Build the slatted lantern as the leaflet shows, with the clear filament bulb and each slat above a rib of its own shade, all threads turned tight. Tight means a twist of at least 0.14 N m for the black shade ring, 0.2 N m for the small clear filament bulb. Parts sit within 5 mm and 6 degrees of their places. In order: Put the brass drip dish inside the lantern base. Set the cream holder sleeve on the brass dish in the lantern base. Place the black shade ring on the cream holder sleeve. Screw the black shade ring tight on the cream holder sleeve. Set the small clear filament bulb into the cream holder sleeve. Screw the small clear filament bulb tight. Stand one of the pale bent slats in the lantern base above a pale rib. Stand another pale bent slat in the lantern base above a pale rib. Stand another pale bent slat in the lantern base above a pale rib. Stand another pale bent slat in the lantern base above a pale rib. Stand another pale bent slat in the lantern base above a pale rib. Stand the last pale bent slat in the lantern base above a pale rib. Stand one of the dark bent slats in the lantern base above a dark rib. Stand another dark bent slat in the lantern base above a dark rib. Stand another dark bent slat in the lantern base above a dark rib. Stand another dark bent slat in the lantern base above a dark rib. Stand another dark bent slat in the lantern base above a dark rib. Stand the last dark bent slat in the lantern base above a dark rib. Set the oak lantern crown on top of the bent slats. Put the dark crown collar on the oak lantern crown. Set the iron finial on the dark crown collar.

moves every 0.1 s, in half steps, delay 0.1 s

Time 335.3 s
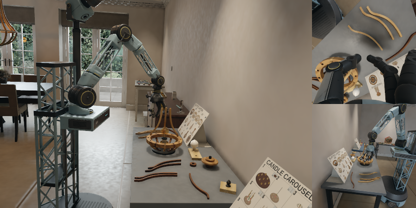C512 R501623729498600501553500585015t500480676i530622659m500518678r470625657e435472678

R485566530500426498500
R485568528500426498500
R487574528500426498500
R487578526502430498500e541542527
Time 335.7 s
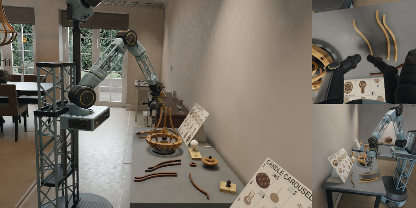C512 R498637736499600499501501600015t500480676i530622659m500518678r470625657e444479682

R489578522502434498500
R490566516502448498500
R494550510500464498500
R496532504500482500500
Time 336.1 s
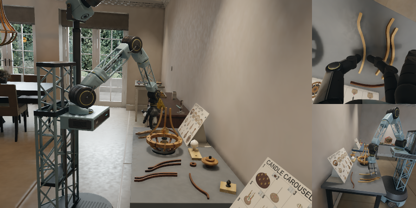C512 R496653740500600500459501591015t500480676i530622659m500518678r470625657e453489688

R498522502502494500500
R502512500
R500506498500500500500
hold
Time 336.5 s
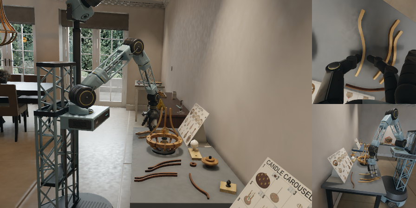C512 R496657740501600500454500589015t500480676i530622659m500518678r470625657e455492689

hold
hold
R500510500
R500522500
R500534498
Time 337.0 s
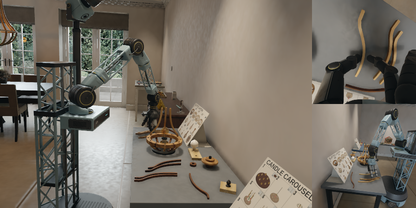C512 R496658740500600500454501589015t500480676i530622659m500518678r470625657e456493690

R500536500
R500530500
R500520500
R500508500
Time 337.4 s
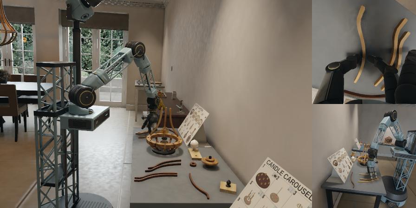C512 R496665740500600499454501589015t500480676i530622659m500518678r470625657e458497693

hold
hold
hold
R500502500t500503500i500502498m500497500
Rt500504500m500496500
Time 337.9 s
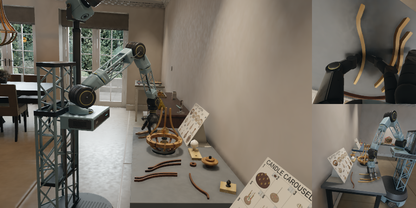C512 R496666740500600500454501589015t500480676i530622659m500518678r470625657e459498693

R500504498t500504500m500495500
Rt500504500i500503497m500495500
Rt500504500m500495500
R498504500t500501499i500503497m500497498r500499501
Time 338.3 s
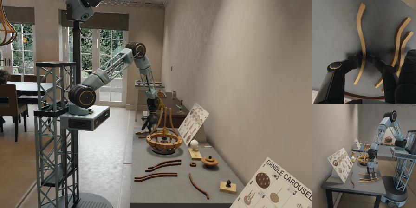C512 R496666740501600500454501589007t500484676i530621660m500514678r470625657e459498693

Rt500505498i500500499m500492496r500494505
Rt500508496i500496503m500487493r500493506
R498502500i500494505m500487495r500493506
R498492500t500509497i500494504r500492506
R500482500t500508497i500496503r500492506
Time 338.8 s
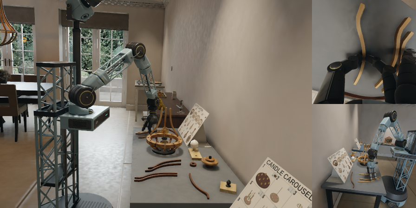C512 R496666740501600499454501589005t500485675i530614666m500512677r470619662e459498693

R500474500502508500500i500496502r500492506
R500472500502520500500i500495503r500492505
R496472498500538500500r500492505
R494476496500556502500i500494504r500493504
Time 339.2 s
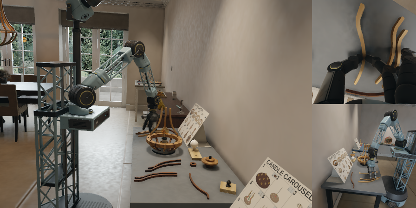C512 R496662740501600500460500592005t500485675i530608670m500512677r470609669e457495692

R490482494500568500500i500494503r500493504
R490486490500572500500
R486488490498574500500
R488492490498576502500i500496502r500497501
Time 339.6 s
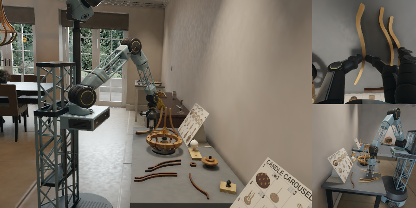C512 R494658739500600500505500600005t500485675i530601674m500512677r470601674e450491694

R486496490500576500500e461494525
R486498488500574500500i500495502r500497501e461496527
R486498490500574500500r500496501
R488500490500576500500
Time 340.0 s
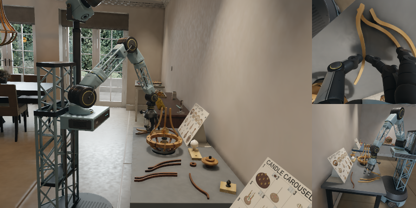C512 R491657737500600500557500582005t500485675i530597675m500512677r470597675e442490699

R486504488500576500500
R486502490500574500500
R486502490500574500500
R486504490500574500500
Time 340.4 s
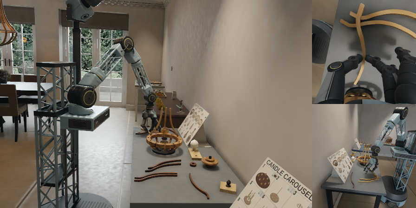C512 R488657736500600500592500539004t500485675i530595676m500512677r470594676e436490704

R486506490500574500500
R488506490500576500500
R486506488498576500500
R486508488498574500500
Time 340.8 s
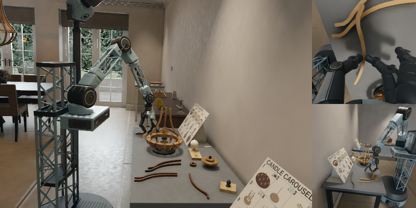C512 R485658734500600501599500485004t500485675i530595676m500512677r470594676e430491709

R486510490500574500500e469514529
R488510490500574500500e471514529
R488512490500570500500e473516527
R488512492500564500500
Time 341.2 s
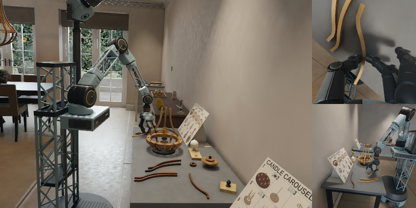C512 R482660732499600500576501435004t500485675i530595676m500512677r470594676e423493715

R492516494500548500500
R496516498500530500500
R498520498500514500500
R500520500
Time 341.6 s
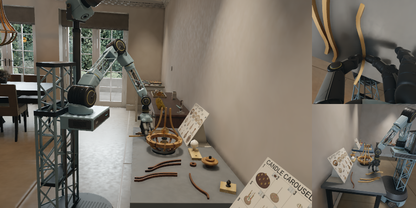C512 R481663731499600501548501412004t500485675i530595676m500512677r470594676e420497719

R500514500
hold
hold
R500500498t500506498i500499500m500491497
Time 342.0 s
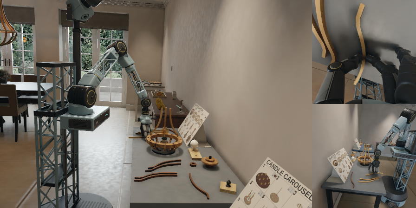C512 R481666731499600501546501411004t500485675i530595676m500512677r470594676e422499720

Rt500502499i500499500m500497499
Rt500499500i500501500m500501500
R500496500i500501500
R500486500t500499500
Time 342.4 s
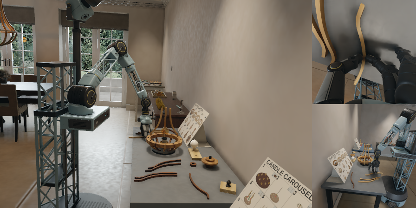C512 R481666731499600501547501412006t500484675i530595676m500514678r470594676e422498719

R498472500500502500500t500499500m500500499
R486456496500506500500t500497500i500502499m500503500r500502499
R470446493500512500500t500494500i500515492m500507500r500516492
R441444484500524500500i500519489r500520489
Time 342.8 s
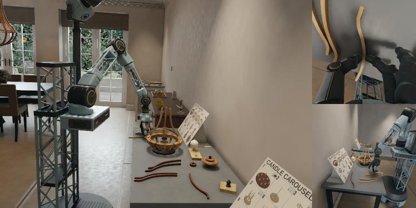C512 R480661731499600501545501411009t500483675i530596676m500514677r470594676e418495718

R415456479500534500500i500519488
R401488475500538500500t500497501i500515489r500516489e430470490
R403524473498538500500i500511492m500501501
R425550478498530502500i500507494r500509493
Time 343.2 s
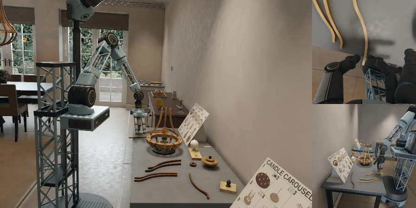C512 R464653727500600502524502403020t500477675i530617663m500520678r470615664e405485713

R452556485500520502500
R478552493500510502500i500502498r500502498
R492544498i500504496
R500530500
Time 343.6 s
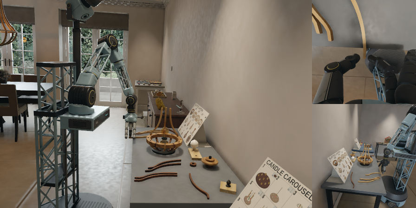C512 R452663723499600501508501400022t500476676i530621660m500521678r470624658e406489716

R502518500
R500508498i500503497
R498504500
R500502500
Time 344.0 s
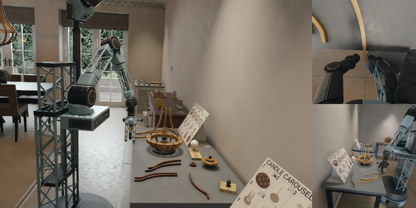C512 R452668723499600501508501400022t500476676i530621660m500521678r470624657e410492718

Ri500503497
hold
hold
Rt500503500i500505496m500497500
Rt500506500m500494500
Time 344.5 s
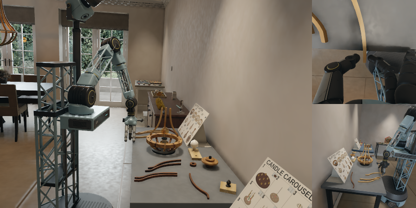C512 R452669724499600501508501400022t500476676i530620661m500521678r470624657e410492718

hold
Rt500506500m500494500
Rt500506500m500494500
Rt500506500m500494500
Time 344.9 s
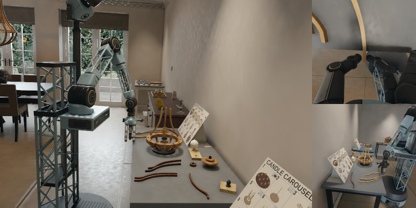C512 R452669724499600501508501400011t500482676i530625657m500516679r470624657e410492718

Rt500501499m500498499
Rt500503498i500498502m500495497r500497502
R500498500i500496504r500494505
R500488500t500504499i500495504m500494498r500493506
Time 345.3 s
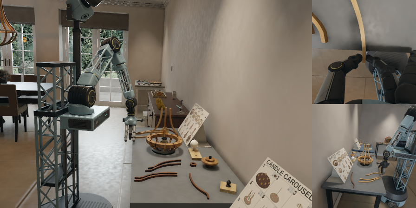C512 R452669724499600501508501400006t500484676i530625657m500514679r470624657e410492718

R500474500i500496504r500494505
R502458500i500496503r500494504e462478487
R506446500i500495504r500496503e453470481
R516422502e447460472
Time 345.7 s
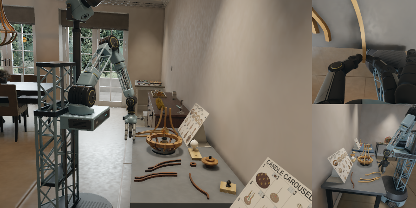C512 R453664724499600501508501400005t500485676i530619662m500513678r470616664e406489717

R526404501e445452462
R538396503e451454457
R548398505
R562404508
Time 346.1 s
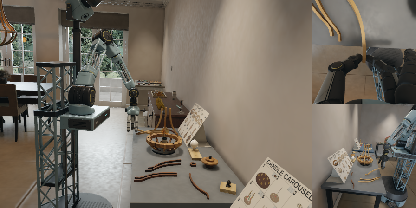C512 R457645724499600501508501400005t500484676i530615665m500513678r470614666e396480709

R570410508
R580418508
R588426507
R586440505
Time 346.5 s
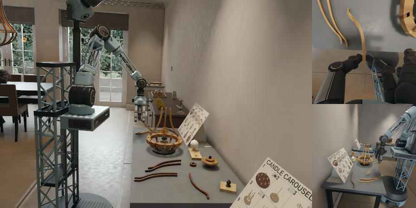C512 R471626725499600501508501400005t500484676i530615665m500513678r470614666e394474702

R576450504500498498500e522506505
R550450490500486498500
R527440475500472498500
R517424455500458498500
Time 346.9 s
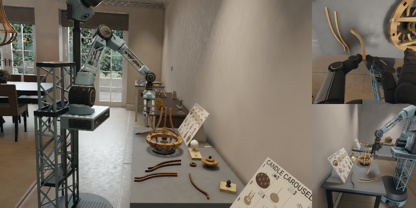C512 R487614725499600500512500401005t500484676i530615665m500513678r470614666e398474701

R516410443502446498500
R516408435502438498500
R518412427500432500500
R518420423500430500500
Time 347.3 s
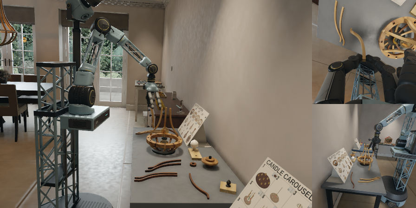C512 R490596714501600502547501412005t500484676i530615665m500513678r470614666e399463682

R520426423500428498500e501466402
R519434417500426498500e499472410
R519444415500426500500e501478418
R521458413500430500500e504484432
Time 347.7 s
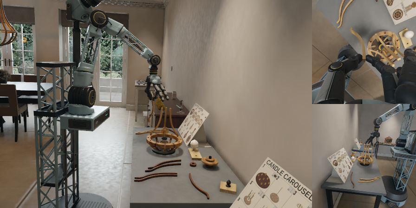C512 R494580697501600503585500448005t500484676i530615665m500513678r470614666e399455660

R521468413500432500500
R521482415500434500500
R523496417500436500500
R526512419500438500500
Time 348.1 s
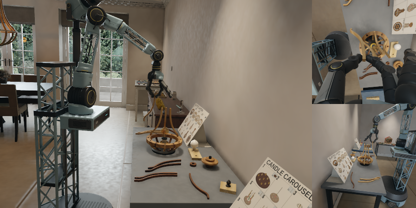C512 R499573679500600504600500496005t500484676i530615665m500513678r470614666e400452647

R526528425500442502500
R526540433498448502500
R523542455498460500500
R517536475500472498500
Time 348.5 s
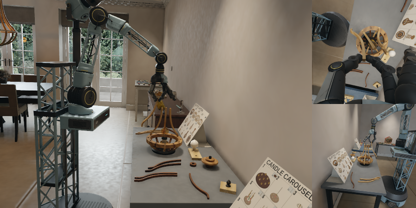C512 R504578663497600504593501538005t500484676i530615665m500513678r470614666e406453649

R512524490500486500500
R508516496500494500500
R504508500
R500502500e500504510
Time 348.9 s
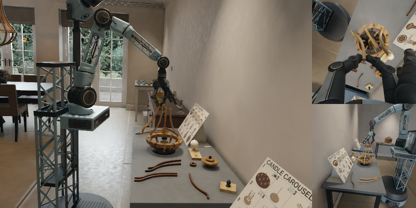C512 R507584660497600504587501550005t500484676i530615665m500513678r470614666e411455652

R500500500
hold
hold
R502500500498500498500
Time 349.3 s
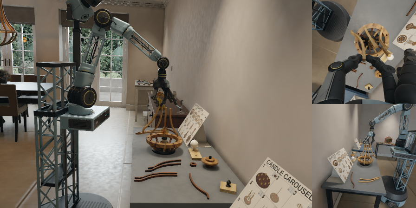C512 R507585660497600504587501550005t500484676i530615665m500513678r470614666e411455654

R502500502494500496500t500507497i500499500m500490496
R504500504488498492500t500511495i500497502m500484493r500496503
R504500506484498490500t500514494i500493504m500480491r500493505
R506502508478498487500i500492505m500480491r500492505
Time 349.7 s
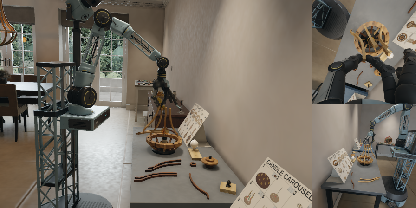C512 R508585660500600500586500550004t500485676i530613666m500512678r470613666e410455654

R508504508473500483500i500492505r500493504
R508502508473498483500i500492505r500494503
R508502508478498485500i500492505r500494503
R508508506484498488500i500492504r500493503
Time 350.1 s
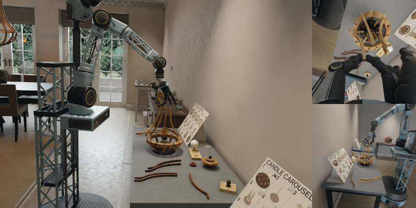C512 R509585661510598483586500551003t500486676i530604672m500512678r470604672e406455659

R508512506488500492500r500493503
R508514504
R506514504498500498500i500497501r500497502
R504510500
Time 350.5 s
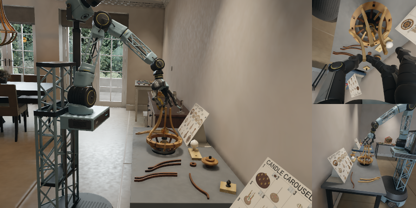C512 R511587662516595474586499551003t500486676i530597676m500512678r470597675e405457665

R502504500
hold
R500500500
hold
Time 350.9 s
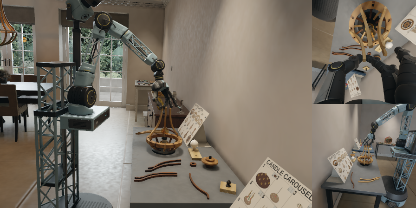C512 R512589663516595474586499551003t500486676i530594676m500512678r470595676e406458667

hold
R498500498502500498500
R498500498504500498500
R498500498504498498500
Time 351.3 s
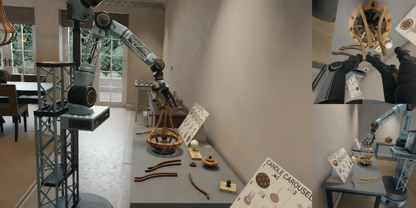C512 R512589663517595475586498551003t500486676i530594676m500512678r470595676e406457666

R500500500504498500500
R500500500
hold
hold
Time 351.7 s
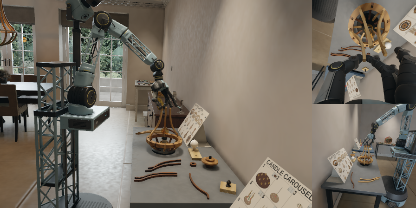C512 R512589663518596477585497552003t500486676i530594676m500512678r470595676e406457664

hold
hold
R500500500502500498500
hold
hold
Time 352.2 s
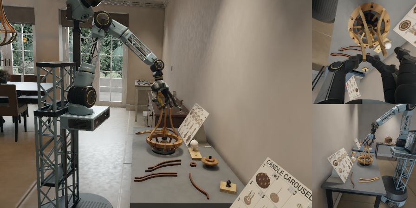C512 R512589663518596477585496552003t500486676i530594676m500512678r470595676e406457664

hold
R500502500
R500504498
R500508498
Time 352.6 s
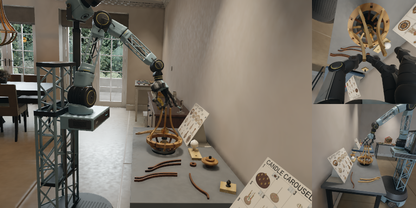C512 R512589663519596478585496552003t500486676i530594676m500512678r470595676e406456663

R500510500
R500510500
R500508500
hold
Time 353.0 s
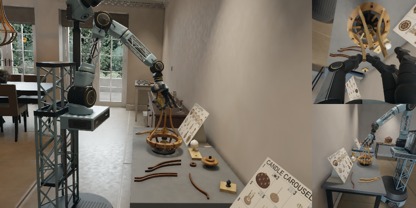C512 R512591663519596478585496552003t500486676i530594676m500512678r470595676e406457664

R498502500
hold
R500500500
hold
R500506500
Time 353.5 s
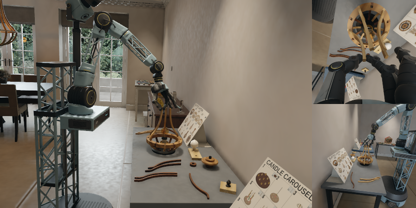C512 R512592663519596478585496552003t500486676i530594676m500512678r470595676e407457665

R500512500
R500516500
R500514498
R500508498
